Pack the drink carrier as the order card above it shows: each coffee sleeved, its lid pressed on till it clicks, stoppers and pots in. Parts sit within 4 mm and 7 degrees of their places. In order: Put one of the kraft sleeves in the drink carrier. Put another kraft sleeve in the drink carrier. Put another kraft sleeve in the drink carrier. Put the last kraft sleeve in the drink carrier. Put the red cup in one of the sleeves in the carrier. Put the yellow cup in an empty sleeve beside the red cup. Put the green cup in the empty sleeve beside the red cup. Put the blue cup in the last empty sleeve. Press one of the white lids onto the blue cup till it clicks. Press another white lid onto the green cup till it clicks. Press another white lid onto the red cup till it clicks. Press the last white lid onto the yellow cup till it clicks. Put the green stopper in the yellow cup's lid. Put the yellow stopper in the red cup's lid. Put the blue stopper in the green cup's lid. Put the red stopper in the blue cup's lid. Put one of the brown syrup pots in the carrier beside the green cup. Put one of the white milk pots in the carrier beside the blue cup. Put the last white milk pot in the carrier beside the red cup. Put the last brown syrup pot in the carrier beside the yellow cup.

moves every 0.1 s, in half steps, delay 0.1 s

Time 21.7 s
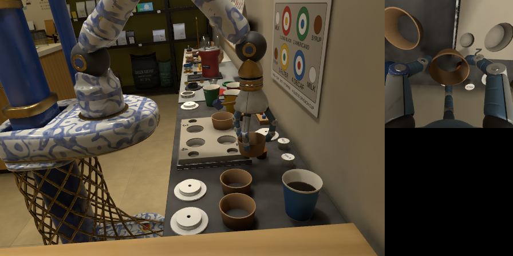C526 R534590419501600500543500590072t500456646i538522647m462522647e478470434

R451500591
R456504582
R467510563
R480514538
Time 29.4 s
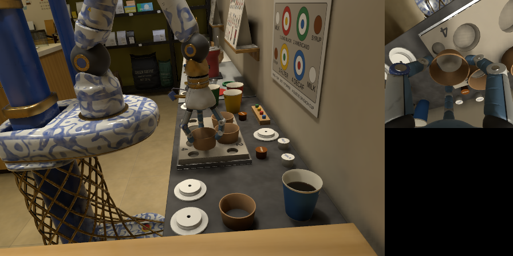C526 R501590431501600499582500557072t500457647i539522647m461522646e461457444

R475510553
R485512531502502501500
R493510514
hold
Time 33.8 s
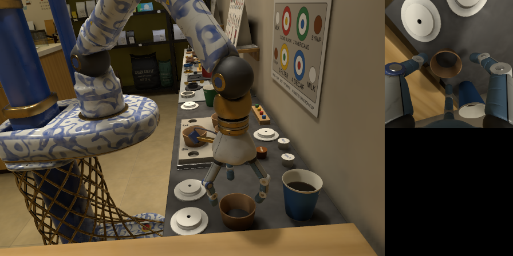C526 R518595366499600501585500553091t500446647i546527647m453527647e476480411

hold
hold
hold
hold
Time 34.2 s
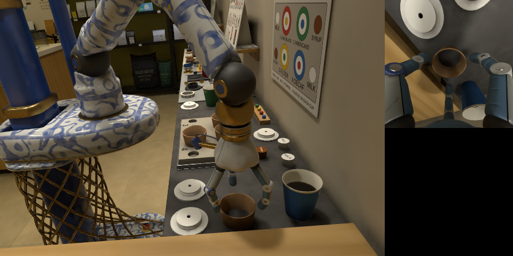C526 R519596364500600500585500553091t500446647i546527647m453527647e477481410

R501510503
R501520503
R501524503
R500522500
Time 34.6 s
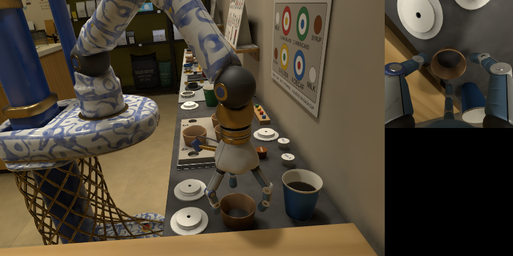C526 R519599364500600500585500552091t500446647i546527647m453527647e477483410

R500518500
R500512500
hold
hold
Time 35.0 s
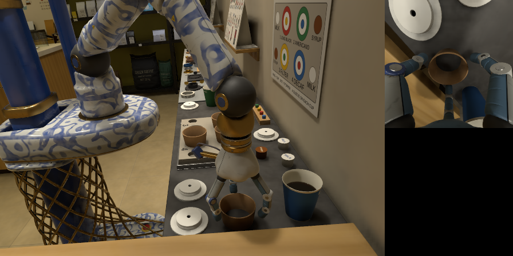C526 R519603365500600500585500552091t500446647i546527647m453527647e479485408

hold
Rt500505500i496498500m504498500
hold
Rt500505500i496498500m504497500
Rt500505500i496497500m504497500
Rt500505500i496497500m504497500
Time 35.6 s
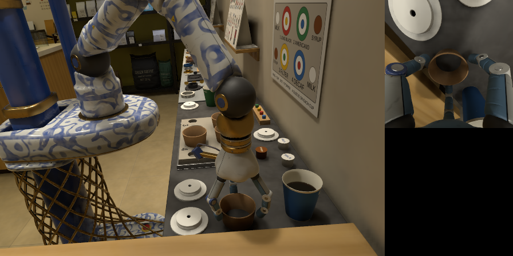C526 R519603365500600500585500552083t500451647i543525647m457525647e479485408

Rt500505500i496497500m504498500
Rt500505500i496498500m505498500
Rt500502500i498499500m502499500
Rt500506499i492496499m508495499
Rt500510498i486492497m513492497
R499492504t500511498i484491497m515491497
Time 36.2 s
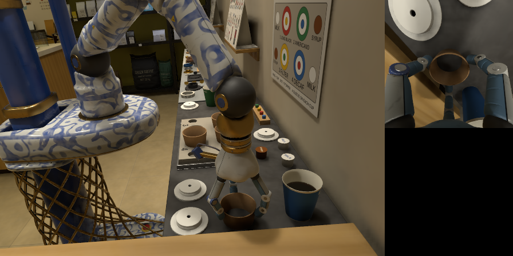C526 R519603365500600500585500552075t500456647i540523647m460523647e479485408

R497478514t500511498
R492468533i486492497
R485462560
R482460581
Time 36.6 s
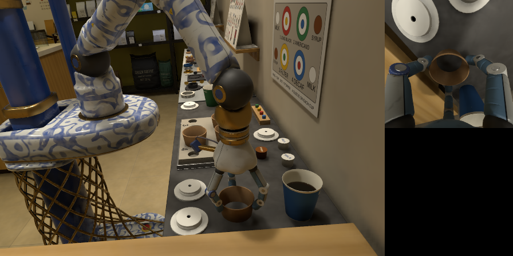C526 R518599368500600500585500552072t500457647i538522646m461522646e477481411

R479464594
R477468600
R477468600
R477468600
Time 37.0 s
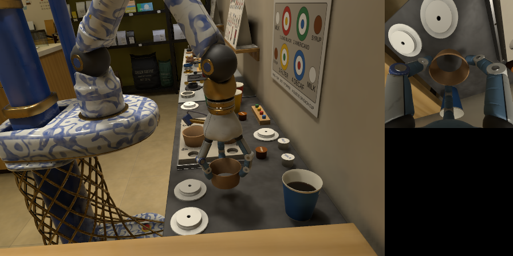C526 R513591388501600499585500552072t500457647i538522646m461522646e471468424

R477468600
R477470602
R477472602
R477476600
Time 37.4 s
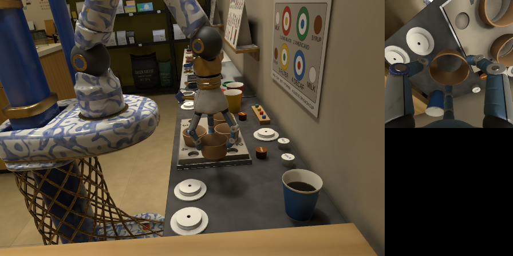C526 R508584411501600499585500552072t500457647i538522646m461522646e463459437

R478482603
R478488605
R476492604
R476496604
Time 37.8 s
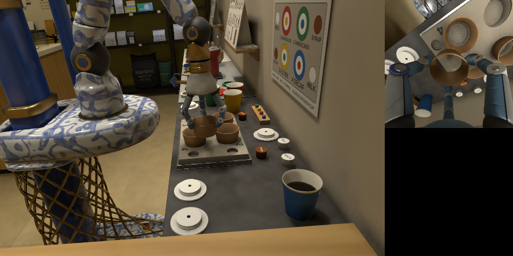C526 R502580433500600499585500552072t500457647i538522646m461522646e454453447

R478500605
R478506598
R479516590
R484530575
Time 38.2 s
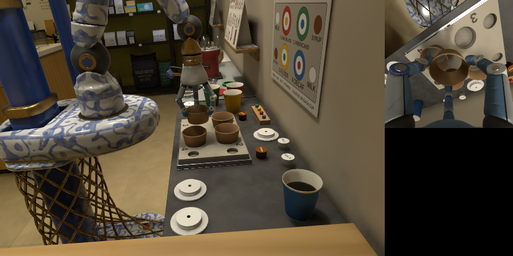C526 R497580456500600499585500552072t500457647i538522646m461522646e449451455

R490544554
R492548533
R497542516
R498530506
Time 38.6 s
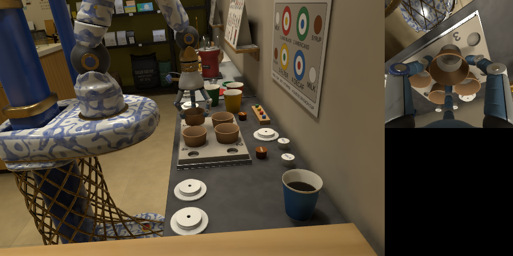C526 R494589468500600499585501552072t500457647i538522646m461522646e456455461

hold
hold
Ri487491497
hold
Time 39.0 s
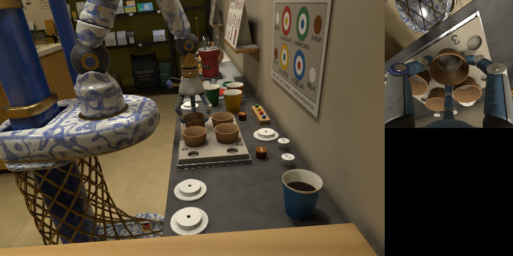C526 R494592469500600500585500553072t500457647i538522646m461522646e459456462

R500500500
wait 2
R498504499
R496510499
R498510499
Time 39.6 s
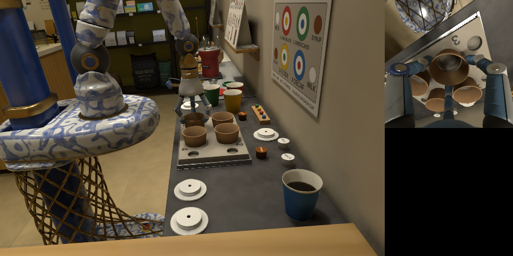C526 R493593469500600500585500553072t500457647i539521646m461522646e460457462

R500508500
R500506500
hold
hold
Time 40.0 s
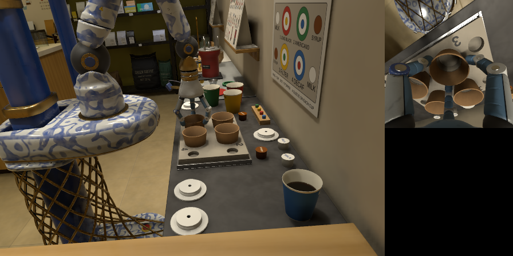C526 R493595469500600500585500553072t500457647i539522646m461522646e461458462

R500500500t500506499i493496499m507496499
Rt500500499i499500500m501500500
R500498500501500498500t500499500i501500500m499500500
Rt500498500i501501500m499501500
R500498500501500498500t500498500i502501500m498501500
R500496500501500496500t500498500i502501500m498501500
R500482500t500492500i507504500m493504500
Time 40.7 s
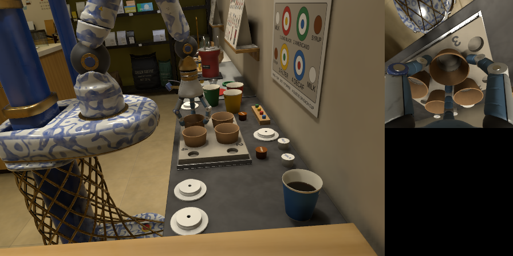C526 R493594469501600500585499552077t500454646i541523647m459523646e461457462

R500466500501500498500t500493500i505504500m495504500
R502462505501500498500i504503500m496503500
R507466515501498498500
R522472540501496498500
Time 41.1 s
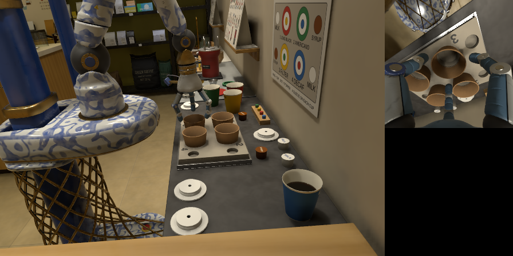C526 R494588470503600501585497553090t500447646i546526647m454526647e454454460

R537478562501494498500e500504530
R549486577501492498500
R552492586501490498500
R553494589501488496500
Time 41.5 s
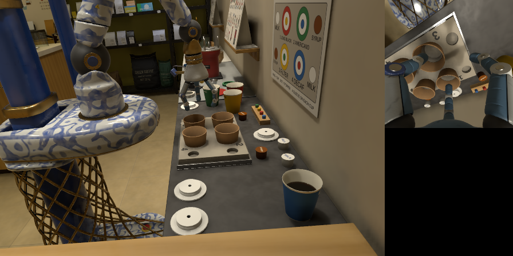C526 R501583482504600501582496556091t500447646i546526647m454527647e454454466

R553494589501486496500
R553494591503486497500
R555494591503486497500
R555494590503486497500
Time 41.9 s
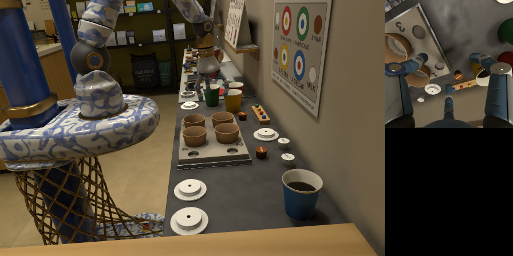C526 R513582503506600502576494564091t500447646i546526647m454527647e460460475

R553496589503486497500
R553496589503486497500
R555496590504486495500
R553498589502488494500
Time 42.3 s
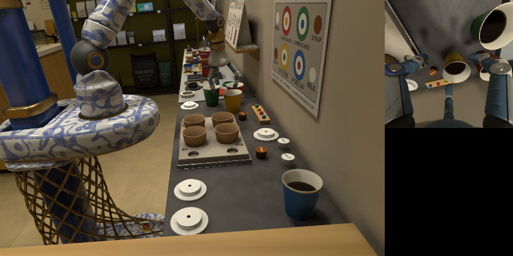C526 R525581523506600504569493572091t500447646i546526647m454527647e468469484

R551498588501490496500
R550502581503490497500
R544506569503492499500
R530512547
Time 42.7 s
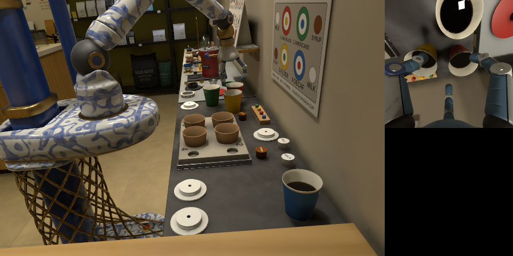C526 R536581543508600506562491578091t500447646i546526647m454527647e475481493

R517514525501498498500
R507508511
hold
hold
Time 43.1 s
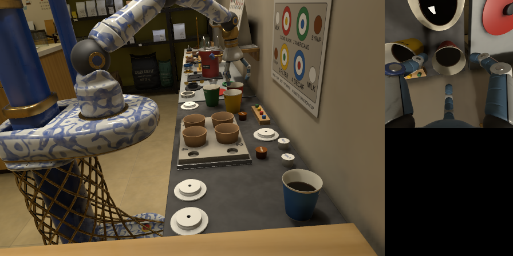C526 R540583550508600506561491579091t500447646i546526647m454527647e478490497

hold
hold
R498510499
R497522501
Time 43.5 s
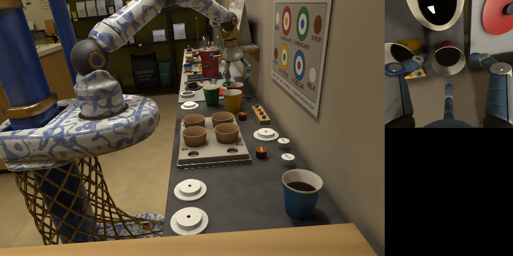C526 R540583550508599506561490579091t500447646i546526647m454527647e478489497

R497526501
R498526499
R500520500
R502510501503498499500
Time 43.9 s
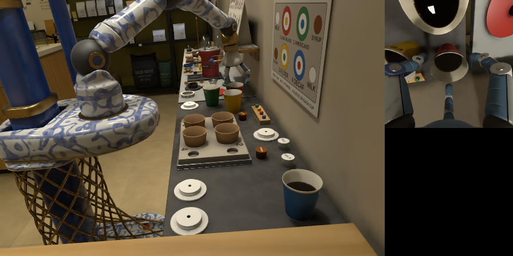C526 R540589550508600506561491579091t500447646i546526647m454527647e479491498

R500504500
R499500497500500500500
R500500500
hold
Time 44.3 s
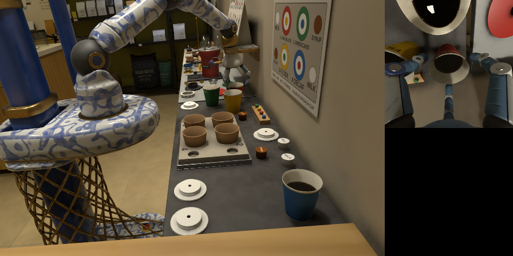C526 R540590550508599507560490579091t500447646i546526647m454527647e479492498

Rt500503500i497499500m502499500
Rt500506500i496498500m504497500
Ri496498500
Rt500505500i496497500m504497500
Rt500505500i496497500m504498500
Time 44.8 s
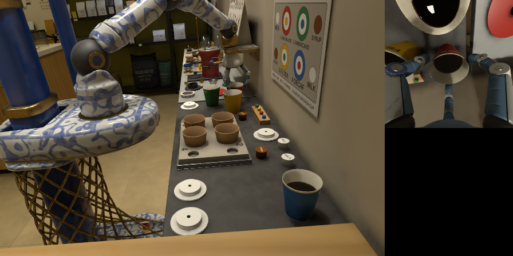C526 R540590550508599507560490579083t500451646i543525647m457525647e479492498

Rt500505500i496497500m505498500
Rt500505500i496498500m505498500
Rt500501500i498500500m501499500
Rt500505499i493496499m506496499
Rt500509499i487493498m512493498
R500496500t500512498i485491497m516491497
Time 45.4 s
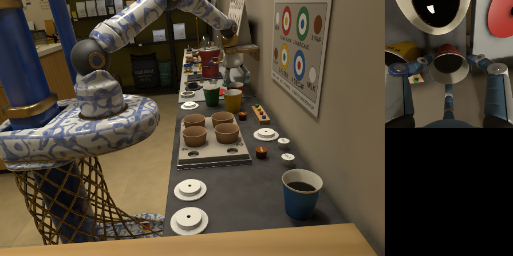C526 R540590550508599507560490579075t500456646i540523647m460523647e479492498

R499482497m515492497
R500460494
R496434486
R493418478
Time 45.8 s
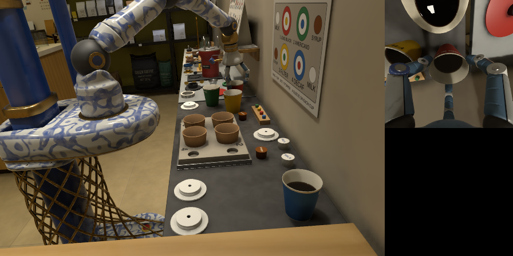C526 R540586549508599507560490579073t500457646i539522647m461522646e478490497

R491416471500498500500
R492424463
R488438449499496502500
R484454437499494502500
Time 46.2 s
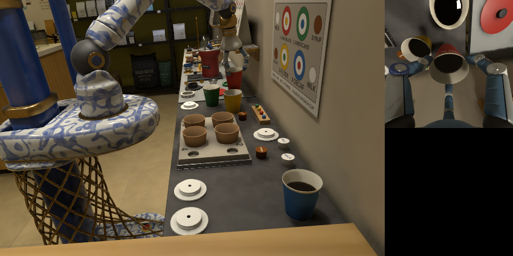C526 R538569543509599507559489580073t500457647i539522647m461522646e474478490

R479470421499494502500
R475482408499492502500
R473490401498490499500
R473496401497488501500
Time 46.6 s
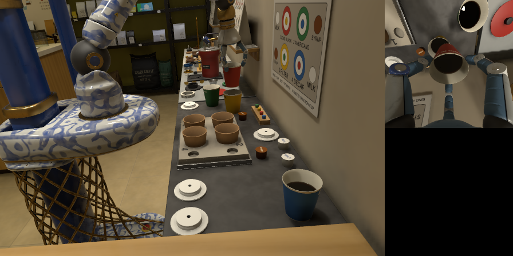C526 R534562526508599508555489583073t500457647i539522647m461522646e468466479

R472500399499488502500
R474502400499490502500
R472504399499490502500
R474506400497490501500
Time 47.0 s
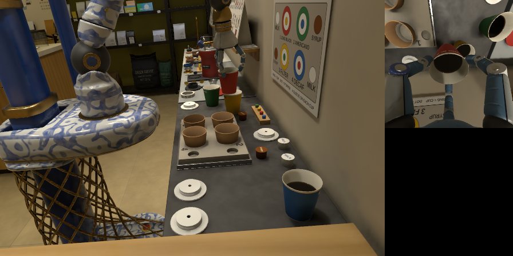C526 R528562504508599509548489587073t500457647i539522647m461522646e461458467

R474506400497490501500
R473508403499490502500
R476514411499492502500
R480518425499496502500
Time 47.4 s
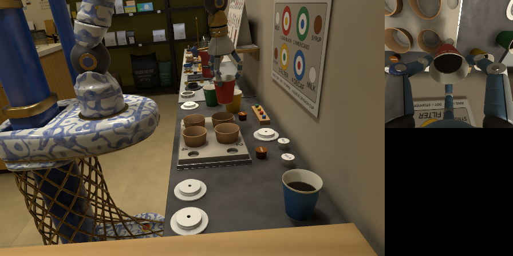C526 R522564482507599509540489591073t500457647i539522647m461522646e455454457

R488522451e500500494
R493522476498498499500
R497512490
R499502496m513491497
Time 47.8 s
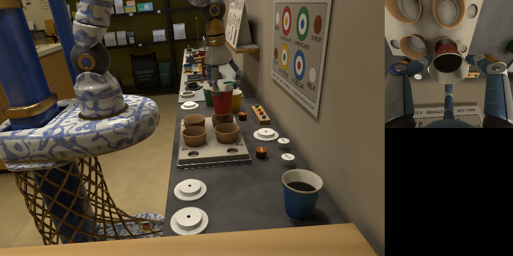C526 R519569470506599509538489592073t500457647i539522647m461522646e454453455

hold
hold
hold
R500516500
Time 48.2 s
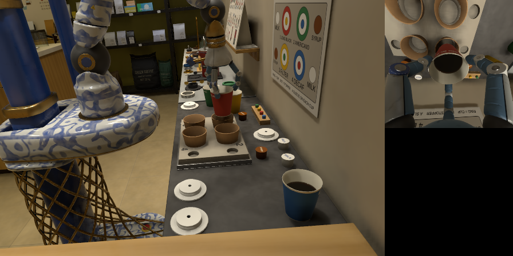C526 R519569470506599509538490592073t500457647i539522647m461522646e455453455

R501536498
R499552497
R498560499
R500556500
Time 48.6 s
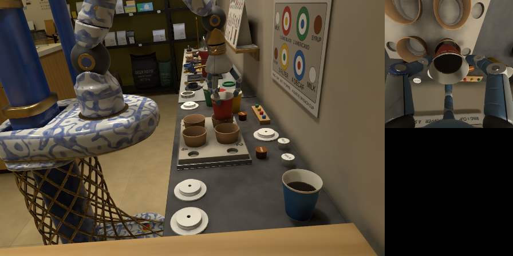C526 R519577469506599509538490592073t500457647i539522647m461522646e460456455

R500548500
R498532499500500500500
R498518499
hold
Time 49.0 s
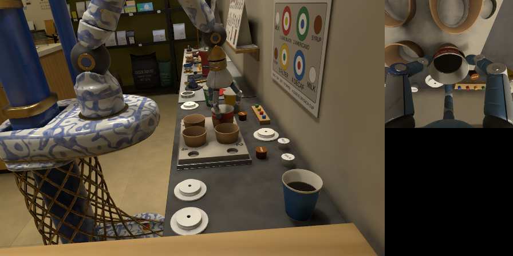C526 R520587469506599509538490592073t500457647i539522647m461522646e467460455

R500500500
hold
hold
Rt500505499i493496499m507496499
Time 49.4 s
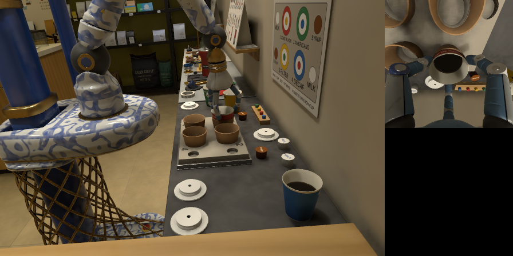C526 R519588469506599509538490592072t500457646i539522647m461522646e468461455

Rt500501500i499500500m500500501
Rt500499500i501500500m499500500
Rt500498500i501501500m499501500
Rt500498500i502501500m499501500
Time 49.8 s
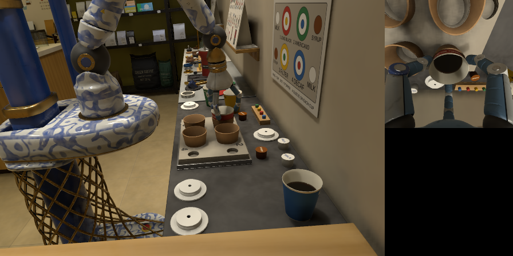C526 R519588469506599509538490592075t500456647i540523647m459523647e468461455

Rt500497500i502501500m498501500
Rt500492500i507504500m494504500
Ri505503500m495503500
hold
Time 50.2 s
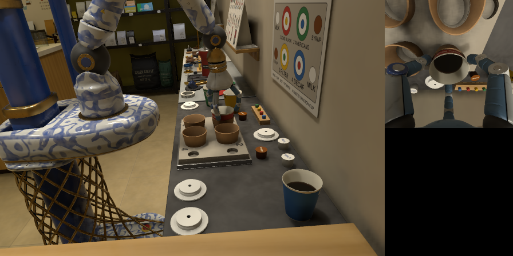C526 R519588469506599509538490592082t500452647i543524647m457524647e468461455

hold
hold
R500498500497500501500
R500498500497500503500
